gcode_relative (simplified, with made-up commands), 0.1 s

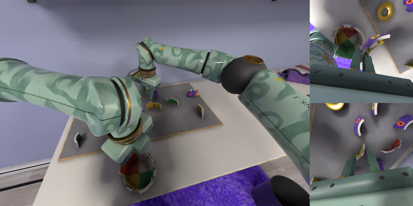R 597 -16 117, 4 4 -100, 65 75 6, 30. L 332 22 144, 11 -10 -99, 75 -65 15, 8. Base. Camera 192 -9 460, 71 -8 -70, -11 -99 0

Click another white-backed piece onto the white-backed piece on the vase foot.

T2 G91 G1 X0.0 Y0.0 Z0.0 A0.0 B0.0 C0.0 S0.0
M100 (base) -2.4 -4.4 1.1
